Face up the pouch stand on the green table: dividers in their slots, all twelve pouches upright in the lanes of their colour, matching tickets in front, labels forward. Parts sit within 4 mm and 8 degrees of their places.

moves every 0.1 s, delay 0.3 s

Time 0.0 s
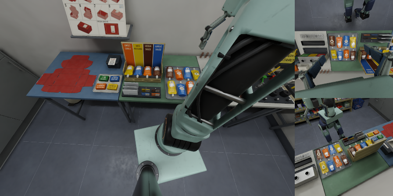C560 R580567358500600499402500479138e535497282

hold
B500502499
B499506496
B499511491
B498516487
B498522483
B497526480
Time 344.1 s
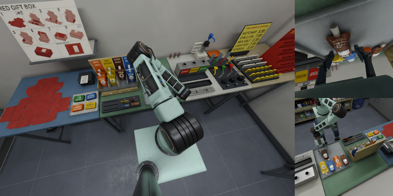C560 R549679381486573566402500479079e493574351

R505477480476500494500e482476478
R505485486483500495500
R503493492490500497500
R501497497495500499500
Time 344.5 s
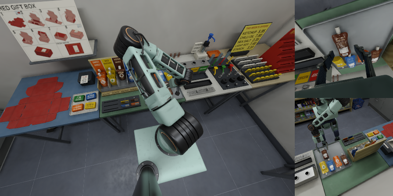C560 R550667374491593536402499478079e485555341

R500499499
hold
hold
hold
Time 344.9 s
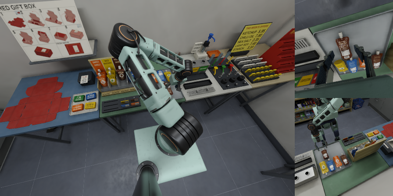C560 R551664370494597524402499479079e481551337

R499505504506500501500
R498512508512501503500
R498520511518501504500e512518516
R498525513521501504500e513531521
R500525509516501503500e514533520
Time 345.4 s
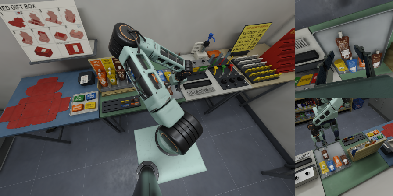C560 R551665371494596527402500479079e482551337

R501524504508500501500e510529514
R500520501503500500500e506522508
R499516500e504514505
R500510500e503508503
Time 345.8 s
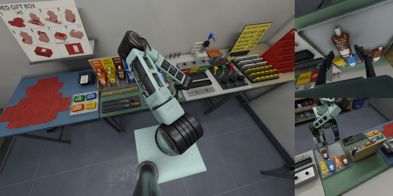C560 R550675376489585551402500480079e487562345

R500505500500500500478e500506501
hold
hold
hold
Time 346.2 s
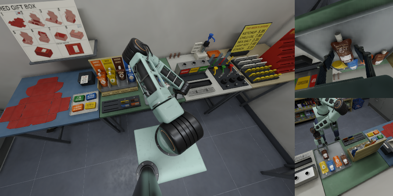C560 R551682376489584553402500480079e489569348

R500501500
hold
hold
hold
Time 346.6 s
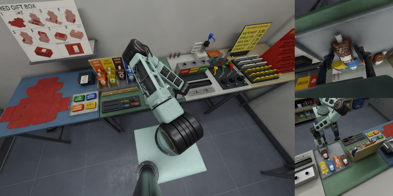C560 R550682376489584553402500480079e489570348

R500499500500500500490
R500499500500500500490
R500498500500500500490
R500498500500500500490
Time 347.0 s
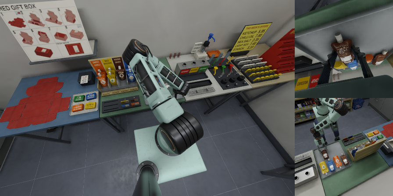C560 R551682376489584553402500480058e489570348

R500498499500500500490
hold
R500499500499500500496
R500497502495500500500
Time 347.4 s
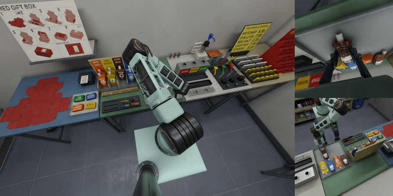C560 R551682376489584553402500480039e489569348

R499494503490500499500
R498490504483500497500e490475487
R498486504478500495500e489473484
R501483497475500494500e491478486
